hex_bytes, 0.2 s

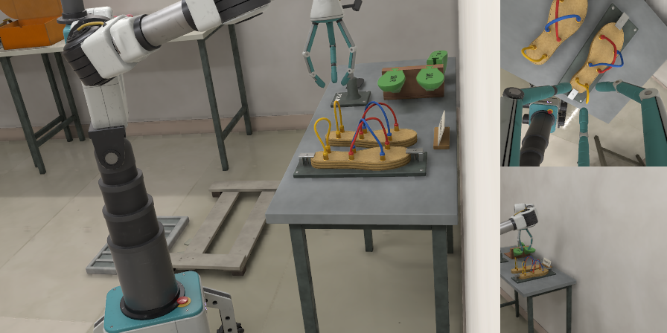R 127 494 1497, -2 99 -14, -18 -14 -97, 44, tips 0 -29 199, 25 14 199, -25 15 200. Base. Camera 1511, -7 42 91, 99 16 0

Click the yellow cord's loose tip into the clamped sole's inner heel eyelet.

done
